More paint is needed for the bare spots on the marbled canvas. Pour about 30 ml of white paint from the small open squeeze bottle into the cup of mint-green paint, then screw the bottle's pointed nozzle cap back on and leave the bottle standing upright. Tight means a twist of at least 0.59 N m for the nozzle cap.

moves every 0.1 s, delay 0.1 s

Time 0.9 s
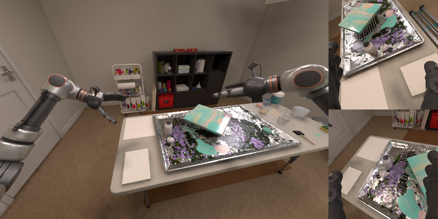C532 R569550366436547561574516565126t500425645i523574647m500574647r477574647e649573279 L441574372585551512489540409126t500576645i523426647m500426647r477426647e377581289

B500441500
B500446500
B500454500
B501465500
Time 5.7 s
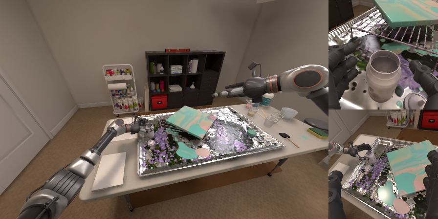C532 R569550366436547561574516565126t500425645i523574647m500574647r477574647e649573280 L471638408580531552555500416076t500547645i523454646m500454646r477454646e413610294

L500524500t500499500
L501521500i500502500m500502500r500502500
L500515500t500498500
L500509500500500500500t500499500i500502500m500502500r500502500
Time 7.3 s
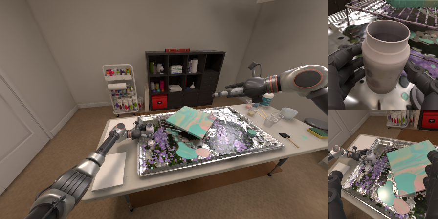C532 R569550366436547561574516565126t500425645i523574647m500574647r477574647e649573280 L472648408580531552555500416058t500540645i523467647m500464647r477466647e418610294

L500501500t500487498i500505499m500506499r500505499
Lt500477495i500509498m500511498r500509498
L500500500t500475494i500511498m500512498r500511498
L500496500i500512498m500513498r500512498
L499491500
L499482500r500513498
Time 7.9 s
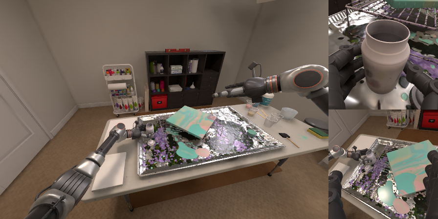C532 R569550366436547561574516565126t500425645i523574647m500574647r477574647e649573279 L471646408580531552555500416054t500537645i523467646m500465646r477466646e417610294

L500473500e485497498
L500464500
L500458499
L498455496
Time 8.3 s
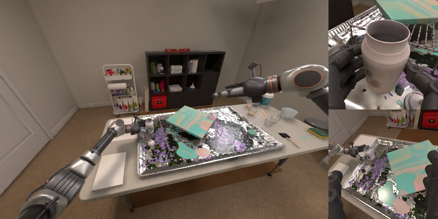C532 R569550366436547561574516565126t500425645i523574647m500574647r477574647e649573279 L471631408579531552555500416054t500537645i523467646m500465646r477466646e410609293

L494456491
L487461482
L480468473
L475479466501499499500e460506472
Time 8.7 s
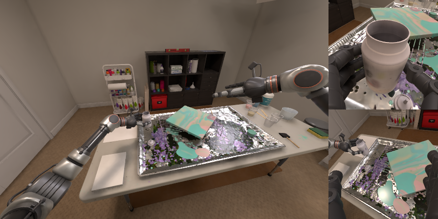C532 R569550366436546561574516565126t500425645i523574647m500574647r477574647e649573279 L467616402579532552555500416054t500537645i523467646m500465646r477466646e401608290

L472490461
L470496459
L469497459
L469498458500500500500
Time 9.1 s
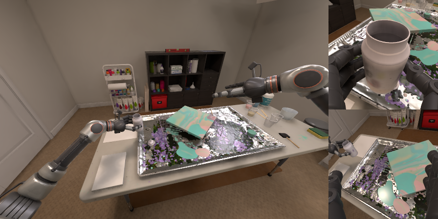C532 R569550366436546561574516565126t500425645i523574647m500574647r477574647e649573279 L453611383579531554556500417054t500537645i523467646m500465646r477466646e380611272

L470498458
L470498459
L469499459500500499500
L469499459
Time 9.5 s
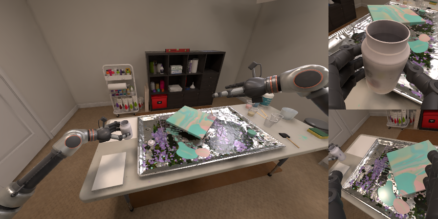C532 R569550366436546561574516565126t500425645i523574647m500574647r477574647e649573279 L440610365578531554557500418054t500537645i523467646m500465646r477466646e367610254

L471498461500500500500
L475498467
L480499474
L486500482
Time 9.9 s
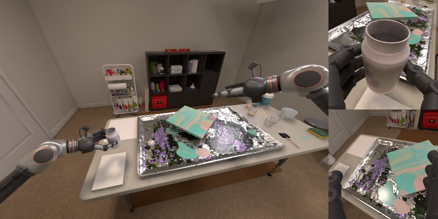C532 R569550366436546561574516565126t500425645i523574647m500574647r477574647e649573280 L429610350578531555558500418054t500537645i523467646m500465646r477466646e357605238

L491499490
L496499495
L499500499
hold
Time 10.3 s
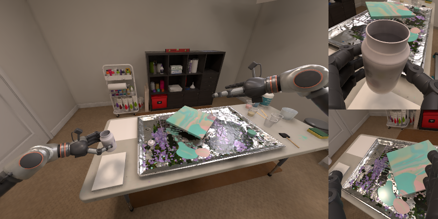C532 R569550366436547561574516565126t500425645i523574647m500574647r477574647e649573279 L427609347578531555557500418054t500537645i523467646m500465646r477466646e355604234

hold
hold
B500497500
B500492499
B501486498
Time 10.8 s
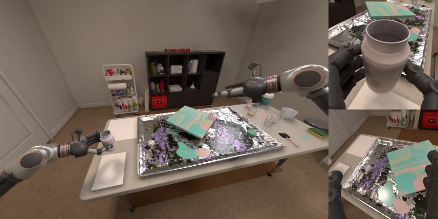C532 R569550366436547561574516565126t500425645i523574647m500574647r477574647e650573280 L427610347578531554557500418054t500537645i523467646m500465646r477466646e357604235

B501480498
B500474498
B500469497
L501499499500499500500 B500464496
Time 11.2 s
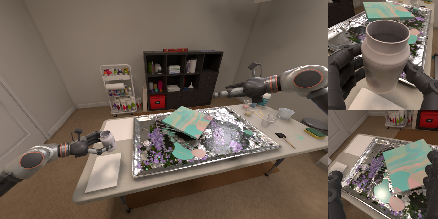C532 R569550366436547561574516565126t500425645i523574647m500574647r477574647e651573280 L427610347578531554557500418054t500537645i523467646m500465646r477466646e358604235

B500459496
B501454496
B502450495
B501446494
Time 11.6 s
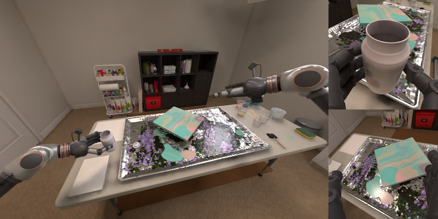C532 R569550366436547562574516565126t500425645i523574647m500574647r477574647e652573280 L427610347578531555558500418054t500537645i523467646m500465646r477466646e358604235

B501442494
B502438494
B502435493
L500500501 B503433493
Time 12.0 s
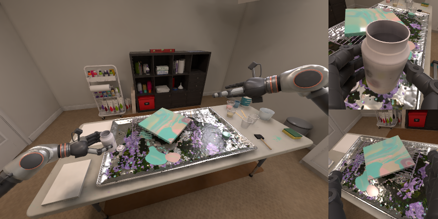C532 R569550366436547562574516565126t500425645i523574647m500574647r477574647e653573280 L427610347578531555558500418054t500537645i523467646m500465646r477466646e359604235

B504431493
B503430493
B504428493
B505427493
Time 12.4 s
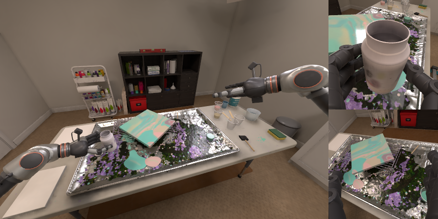C532 R569550366436547561574516565126t500425645i523574647m500574647r477574647e653573280 L427610347578531555558500418054t500537645i523467646m500465646r477466646e359604236

B505427493
B505428493
B505428492
B506429492
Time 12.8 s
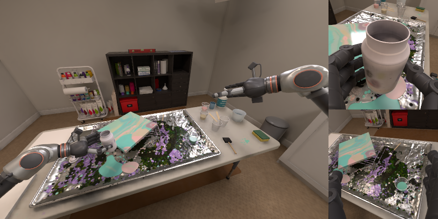C532 R569550366436547561574516565126t500425645i523574647m500574647r477574647e653573280 L427610347578531555558500418054t500537645i523467646m500465646r477466646e359604236

B507431493
B507433494
B506435494
B506438494
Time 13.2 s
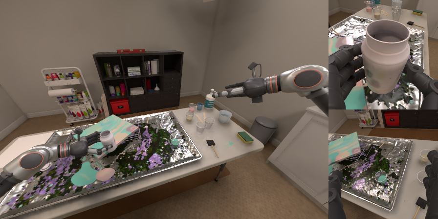C532 R569550366436547561574516565126t500425645i523574647m500574647r477574647e652573280 L427610347578531555558500418054t500537645i523467646m500465646r477466646e359604235

L500499499 B507442494
B507446494
B506450495
B505454495
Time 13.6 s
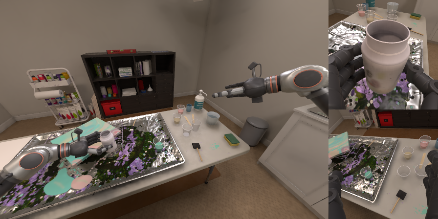C532 R569550366436547561574516565126t500425645i523574647m500574647r477574647e651573280 L427610347578531555558500418054t500537645i523467646m500465646r477466646e358603235

B505458496
B505463496
B505469497
B504474497
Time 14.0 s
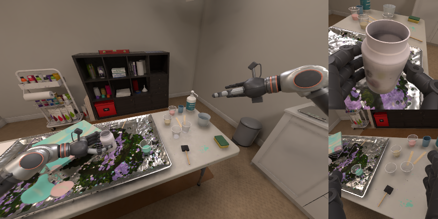C532 R569550366436546561574516565126t500425645i523574647m500574647r477574647e650573280 L427609347577531555558500418054t500537645i523467646m500465646r477466646e356604235

B502480498
B502485498
B502491499
hold
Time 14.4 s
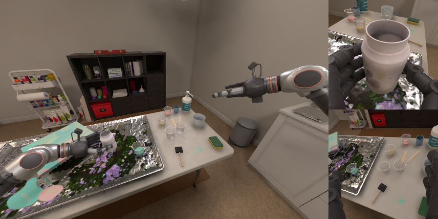C532 R569550366436546561574516565126t500425645i523574647m500574647r477574647e649573280 L427609347578531555558500418054t500537645i523467646m500465646r477466646e355604234

hold
hold
hold
hold
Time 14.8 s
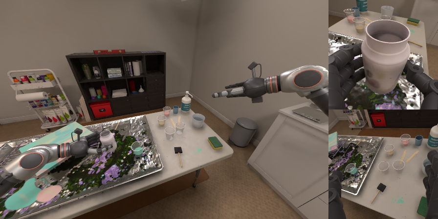C532 R569550366436547561574516565126t500425645i523574647m500574647r477574647e649573280 L427609347578531555558500418054t500537645i523467646m500465646r477466646e356604234

L502502501499500502500
L504503502497500504500
L508507504495500507500
L511511507493501510500
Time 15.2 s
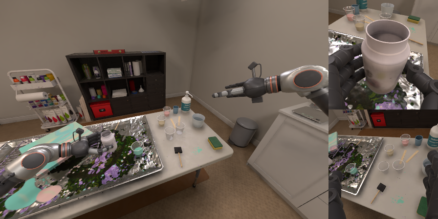C532 R569550366436547561574516565126t500425645i523574647m500574647r477574647e649573280 L428611348576536554558500418054t500537645i523467646m500465646r477466646e356603237

L515514509490501514500
L518517510488500517500
L519518511488500518500
L519518511488500518500
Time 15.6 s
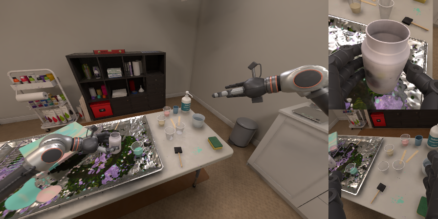C532 R569550366436547561574516565126t500425645i523574647m500574647r477574647e649573279 L435618352566559546557500418054t500537645i523467646m500465646r477466647e361603252

L518517511488500518500
L518516510487501518500
L516515509487501518500
L514513508488500519500
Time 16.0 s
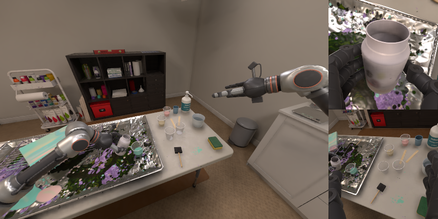C532 R569550366436547561574516565126t500425645i523574647m500574647r477574647e649573279 L442627356547582531556499417054t500537645i523467646m500465647r477466647e371601271

L511509506488500519500
L507505504488500518500
L503502502490500515500
L501500500492500512500
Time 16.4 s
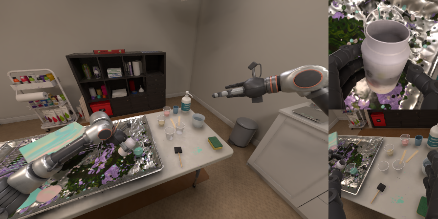C532 R569550366436547561574516565126t500425645i523574647m500574647r477574647e649573279 L446631358523596515556500417054t500537645i523467646m500465647r477466647e381596285

L500499500494500509500
L500499500496500505500
L500500500498500502500
hold
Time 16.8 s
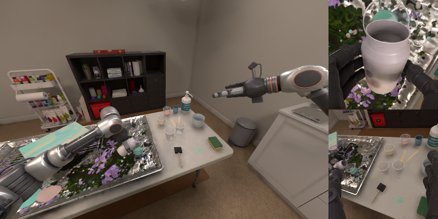C532 R569550366436547561574516565126t500425645i523574647m500574647r477574647e649573279 L445631358512599508556500417054t500537645i523467646m500465647r477466647e385593289

hold
hold
hold
hold
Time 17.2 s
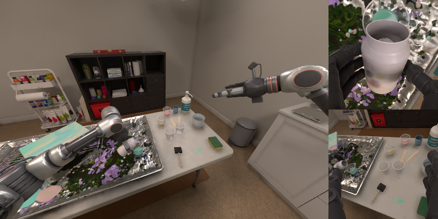C532 R569550366436547561574516565126t500425645i523574647m500574647r477574647e649573279 L445631358512599507556500417054t500537645i523467646m500465647r477466647e385593290

L500499500499500502500
L501499500498500503500
L502498500497501506500
L501498500495501509500e510484514
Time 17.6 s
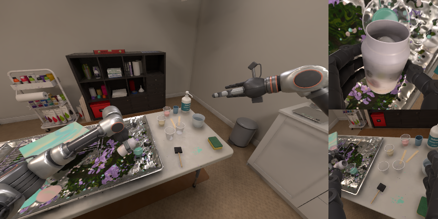C532 R569550366436547561574516565126t500425645i523574647m500574647r477574647e649573279 L446631358508600505556500417054t500537645i523467646m500465647r477466647e387592292

L502497501493500511500e513474519
L502497502491500513500e518472521
L503496502491500514500e523470523
L503496502491500514500e524472520
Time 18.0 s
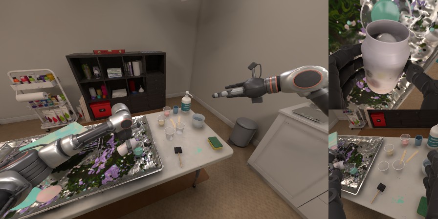C532 R569550366436547561574516565126t500425645i523574647m500574647r477574647e649573279 L446630358491599494556500417054t500537645i523467646m500465647r477466647e395581300

L503496502493500511500e522480515
L502497501495500508500e518487511
L501498501497500505500e511488507
L501499500498500503500
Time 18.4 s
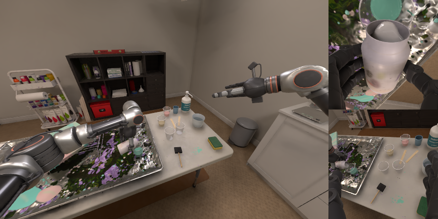C532 R569550366436547561574516565126t500425645i523574647m500574647r477574647e649573279 L447629359476596485556500417054t500537645i523467646m500465647r477466647e401575305

hold
hold
hold
hold
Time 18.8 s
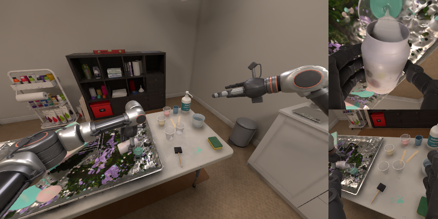C532 R569550366436547561574516565126t500425645i523574647m500574647r477574647e649573279 L447629359474595483556500417054t500537645i523467646m500465647r477466647e403573306

hold
hold
hold
hold
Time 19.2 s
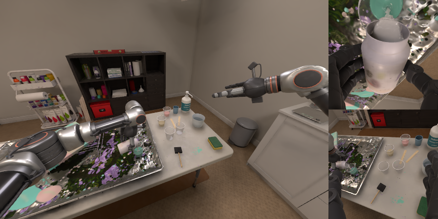C532 R569550366436547561574516565126t500425645i523574647m500574647r477574647e649573279 L447629359474595483556500417054t500537645i523467646m500465647r477466647e403573306

hold
hold
hold
hold
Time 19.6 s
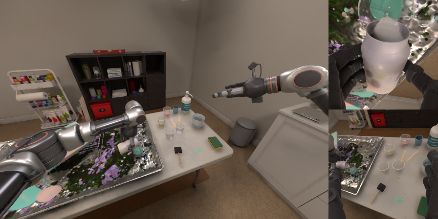C532 R569550366436547561574516565126t500425645i523574647m500574647r477574647e649573279 L447629359474595483556500417054t500537645i523467646m500465647r477466647e403573306

hold
hold
hold
hold
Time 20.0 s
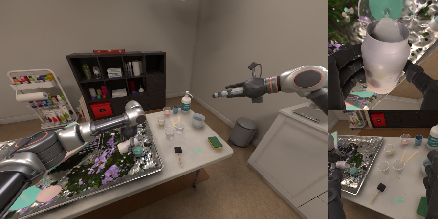C532 R569550366436547561574516565126t500425645i523574647m500574647r477574647e649573279 L447629359474595483556500417054t500537645i523467646m500465647r477466647e403573306

hold
hold
hold
hold
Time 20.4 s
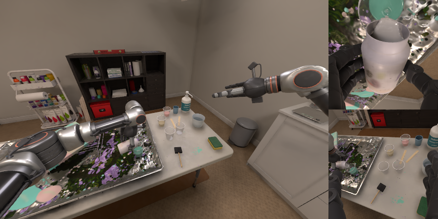C532 R569550366436547561574516565126t500425645i523574647m500574647r477574647e649573279 L447629359474595483556500417054t500537645i523467646m500465647r477466647e403573306

L501499501499500502500e505493503
L501498501497500503500e508487505
L501497502497499504500
L501498502497499504500e512492505
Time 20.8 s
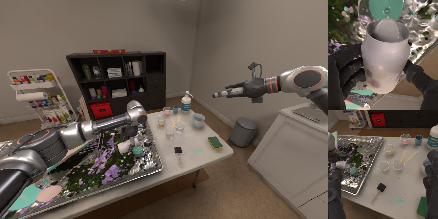C532 R569550366436547561574516565126t500425645i523574647m500574647r477574647e649573280 L447628359471594480556500417054t500537645i523467646m500465647r477466647e406569307

L501498501
hold
hold
hold
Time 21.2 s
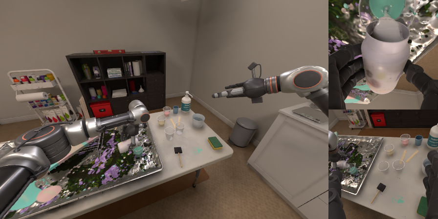C532 R569550366436547561574516565126t500425645i523574647m500574647r477574647e649573279 L447628359469592478556500417054t500537645i523467646m500465647r477466647e408568308

hold
hold
hold
L499501500502500498500e493496498
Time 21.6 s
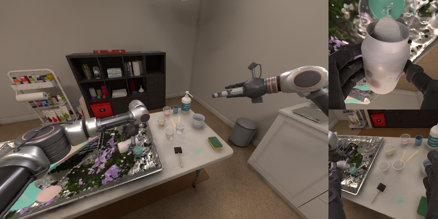C532 R569550366436547561574516565126t500425645i523574647m500574647r477574647e649573279 L447628359469592478556500417054t500537645i523467646m500465647r477466647e408568308

L498502499504500494500e483492495
L496502498508500488500e468493489
R499500500 L495503497511500484500e458500482
R496502500500500499500 L495504496512501481500e455509477
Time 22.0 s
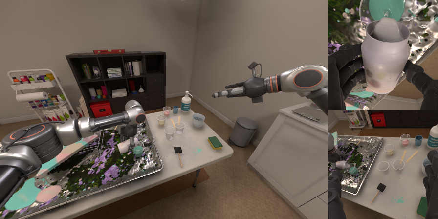C532 R569550366436546561574516565126t500425645i523574647m500574647r477574647e649572280 L446628359480597487556500417054t500537645i523467646m500465647r477466647e396566304

R493505501500499497500t500502500i500498500m500498500r500498500 L495505497513500480500e455513473
R488510504499497494500t500503502i500498501m500498501r500498501 L496504498514500480500
R483516508498497491500t500502500i500498500m500498500r500498500 L497503498514500479500
R478521510498496489500t500503500i500499500m500499500r500499500 L498502499513500479500
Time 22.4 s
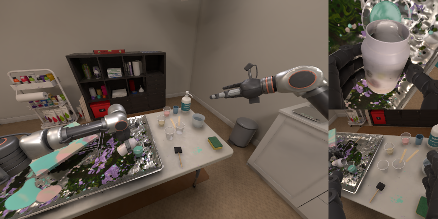C532 R565553367438551559573512567126t500426646i523572647m500572647r477572647e646573286 L446630358509599507556501417054t500537645i523467646m500465647r477466647e377573291

R473525511498495487500t500508502i500496501m500496501r500496501 L499500500513500479500
R472527512498494486500t500500499i500499499m500499499r500499499 L500498501514500479500
R471527512498494486500t500502499i500496500m500496500r500496500 L501495501514500480500
R471527511498495485500t500501498i500497499m500497499r500497499 L501490502514500480500
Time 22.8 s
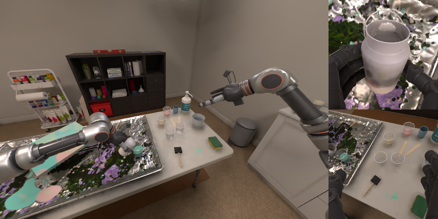C532 R554565372444564553569500572121t500430646i523569647m500569647r477569647e636577301 L446630358538589526556500417054t500537645i523467646m500465647r477466647e366581277

R471527511498495485500t500505499i500494500m500494500r500494500 L500485504514499479500e481510470
R471527512498494486500t500508499i500496499m500496499r500496499 L494481508515496480500
R472528512498494486500t500505500i500494500m500494500r500494500 L488479512515493482500
R472528512498495486500t500508500 L484478514514491483500
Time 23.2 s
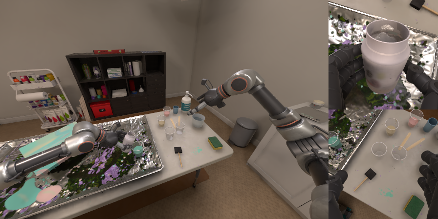C532 R541577377455577546561488578110t500436645i523563647m500563647r477563647e623579314 L445622361560566545559501419054t500537645i523467646m500465647r477466647e359585265

R471527511498495486500t500503500i500495500m500495500r500495500 L482478514514490484500
R471527511498495485500t500507500i500495500m500495500r500495500 L482480514513490485500
R471527512498495485500t500507500i500493500m500493500r500493500 L484482513512491486500
R471527512498494486500t500507500i500495500m500495500r500495500 L488487510509493490500
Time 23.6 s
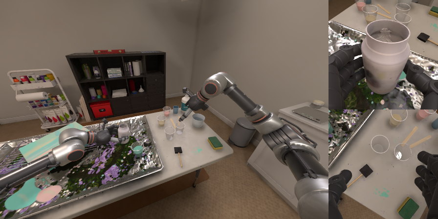C532 R529590383470586540551479583098t500442645i523558647m500558647r477558647e608578324 L438613368564541564570501429054t500537645i523467646m500465647r477466647e356591256

R472526511499494487500t500507500i500495500m500495500r500495500 L493492506506496494500
R476523509499496488500i500495500m500495500r500495500 L498496503503498497500
R480519507499497491500t500499500i500495500m500495500r500495500
R487512505499497494500t500500499i500496500m500496500r500496500
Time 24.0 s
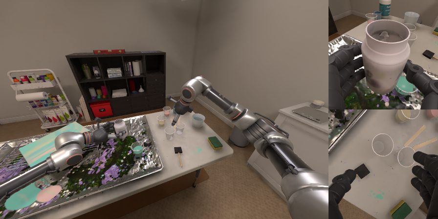C532 R517601387484592536540472588086t500448645i523551647m500551647r477551647e594578330 L436609371564531571574500433054t500537645i523467646m500465647r477466647e357594254

R492508503500498496500t500501500
Rt500503500
Rt500504500i500497500m500497500r500497500
R500499501500500500500t500509500i500494500m500494500r500494500
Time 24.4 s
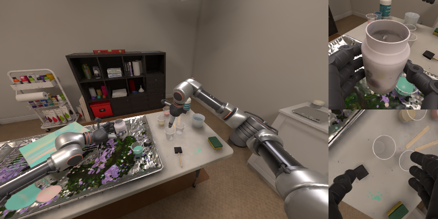C532 R515604388488593536536471589083t500448645i523549647m500549647r477549647e591577331 L436609371564531571574500433054t500537645i523467646m500465647r477466647e357594254

R500500501t500501500i500499500m500499500r500499500
Ri500501500m500501500r500501500 L499500500
Ri500503500m500503500r500503500
hold
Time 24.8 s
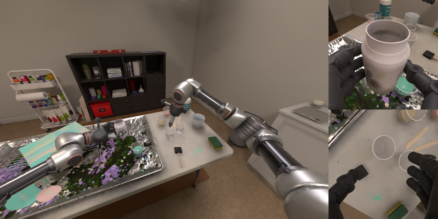C532 R514604388488593535536471589078t500451645i523547647m500547647r477547647e591577332 L435609371564531571574500433054t500537645i523467646m500465647r477466647e357594254

hold
hold
hold
hold
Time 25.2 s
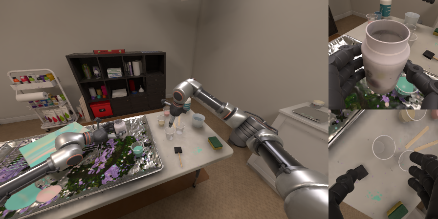C532 R514604388488593535536471589080t500450645i523548647m500548647r477548647e591577332 L435609371564531571574500433054t500537645i523467646m500465647r477466647e357594254

hold
hold
hold
hold
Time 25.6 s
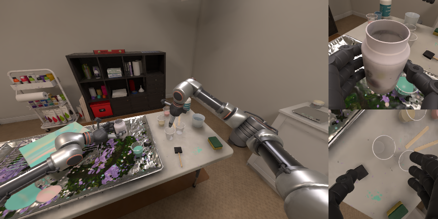C532 R514604388488593535536471589080t500450645i523548647m500548647r477548647e591577332 L435609371564531571574500433054t500537645i523467646m500465647r477466647e357594254

B499502500
B499506501
B499512501
B497518501
